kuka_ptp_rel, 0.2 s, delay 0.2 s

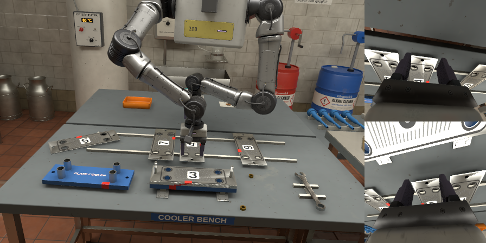R joints 70 6 -120 87 68 -59 -99, 402 23 82, 0 0 -100, 19 -98 0, 59. L joints 12 11 -98 115 11 -103 112, 59 -47 83, 0 0 -100, -20 98 0, 59. Torso joints 573. Base. Camera 1349 185 606, -90 -20 -39, -23 97 5

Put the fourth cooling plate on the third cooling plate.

R: PTP_REL {A1 -0.28, A2 -0.19, A3 -0.07, A4 -0.50, A5 -0.04, A6 0.19, A7 -0.16}
L: PTP_REL {A1 -0.10, A2 -0.20, A3 -0.16, A4 -0.58, A5 -0.16, A6 0.03, A7 0.30}
